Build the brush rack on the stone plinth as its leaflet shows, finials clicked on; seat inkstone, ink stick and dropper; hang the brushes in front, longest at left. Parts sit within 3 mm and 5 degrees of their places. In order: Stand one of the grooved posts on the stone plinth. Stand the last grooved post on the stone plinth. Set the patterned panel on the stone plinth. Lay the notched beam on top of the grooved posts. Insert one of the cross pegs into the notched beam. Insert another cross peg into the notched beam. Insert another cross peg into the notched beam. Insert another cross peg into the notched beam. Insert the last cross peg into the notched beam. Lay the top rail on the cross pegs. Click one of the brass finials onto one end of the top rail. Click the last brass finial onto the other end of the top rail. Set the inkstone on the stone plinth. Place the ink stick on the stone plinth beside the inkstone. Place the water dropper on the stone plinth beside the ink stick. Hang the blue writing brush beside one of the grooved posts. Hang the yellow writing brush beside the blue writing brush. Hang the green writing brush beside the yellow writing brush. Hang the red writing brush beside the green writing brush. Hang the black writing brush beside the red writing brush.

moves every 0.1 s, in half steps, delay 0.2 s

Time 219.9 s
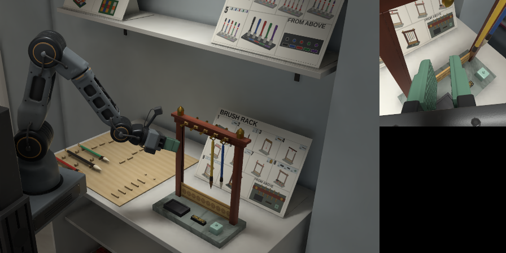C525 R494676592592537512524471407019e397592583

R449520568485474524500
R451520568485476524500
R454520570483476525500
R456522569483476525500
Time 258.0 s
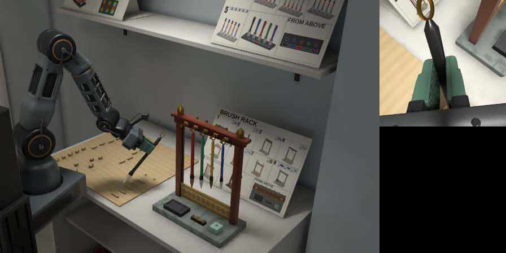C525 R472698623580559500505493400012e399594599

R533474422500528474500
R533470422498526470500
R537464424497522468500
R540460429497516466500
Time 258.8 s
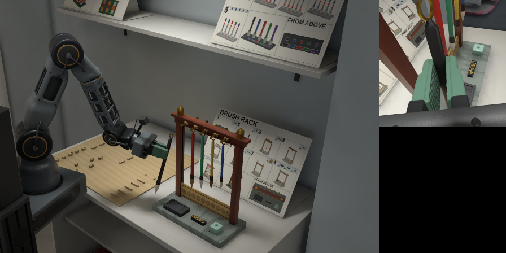C525 R488683592594520473473498404012e408596594

R532468497497486480500
R523480507498490486500
R513492508
R505498503
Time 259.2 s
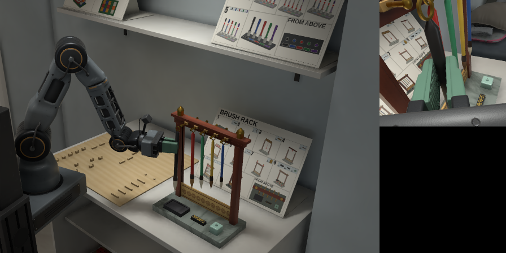C525 R497675589598500481481500402012e413598590

hold
hold
R500500502500502500500
R503498504500506500500
R503498508
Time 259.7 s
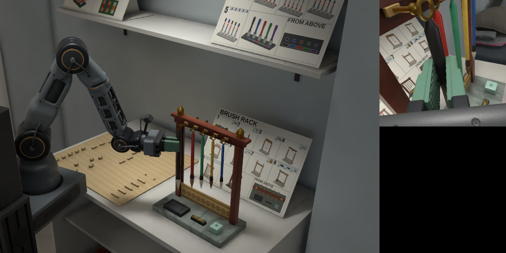C525 R497674589598500482482500402012e413599591

R505500507
R507502509
R509500509
R507500509
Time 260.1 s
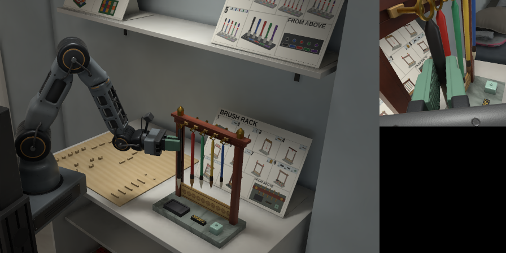C525 R498674591598499479479500402012e413599592

R507500509
R507504509
R507506507
R505506505
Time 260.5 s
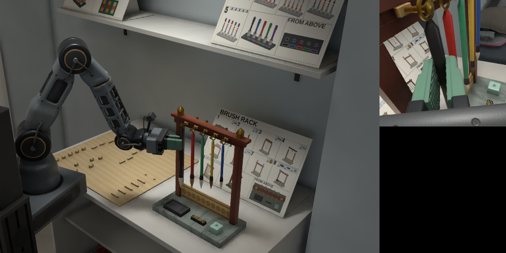C525 R500674592598500479479500402012e414599593

R503502504
hold
R500500500
hold
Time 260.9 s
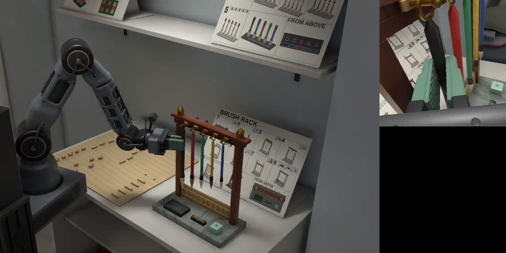C525 R501675594598500479479500402012e416600593

R500500500500502500510
hold
hold
hold
hold
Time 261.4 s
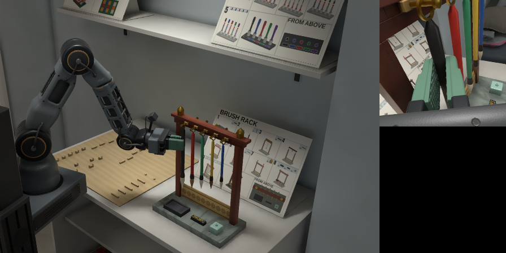C525 R501675594598500478478501402017e416600594

hold
hold
hold
hold
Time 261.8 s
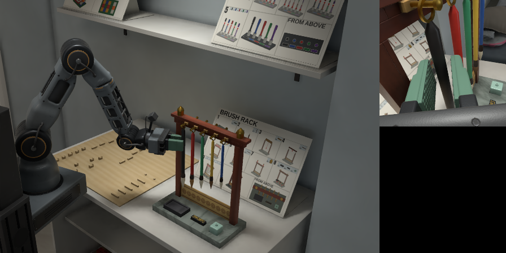C525 R501675594598500478478500402022e416600594

hold
R486500502
R471500498
R461494471500506500500
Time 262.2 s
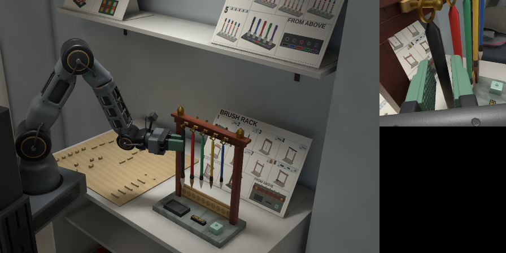C525 R500675594598500478478500402022e415600594

R463490439500512500500
R471490415500520500500
R480490404500524500500
R486490405500524500500
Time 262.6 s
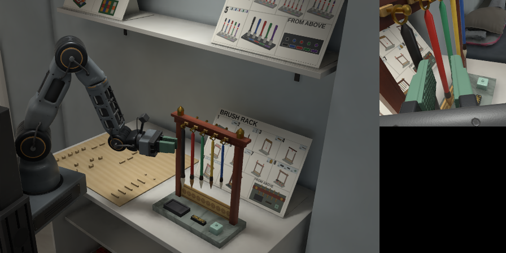C525 R493674585596500473473500404022e412598591

R487490413500522500500
R491492437500518500500
R492496461500512500500
R495498481
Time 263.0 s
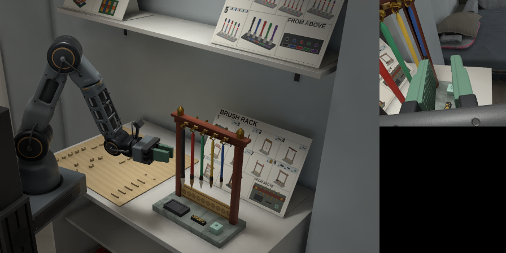C525 R490672566591500457457500409022e409596585

hold
hold
hold
hold
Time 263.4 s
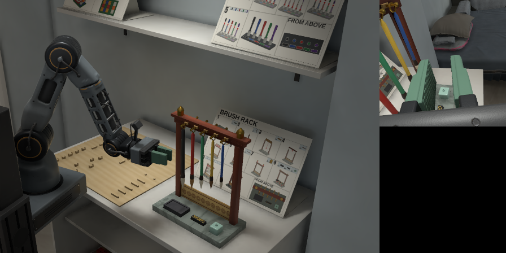C525 R489672563589500454454500411022e408596584

hold
hold
hold
hold
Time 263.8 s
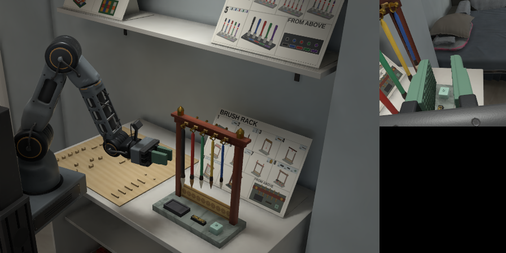C525 R489672563589500454454500411022e408596584

hold
hold
hold
hold
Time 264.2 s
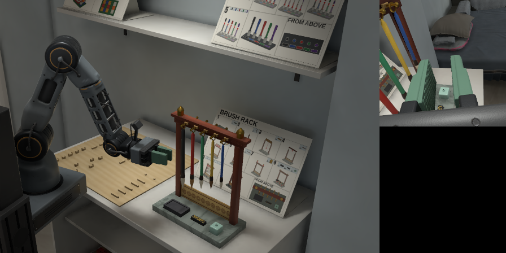C525 R489672563589500454454500411022e408596584

done
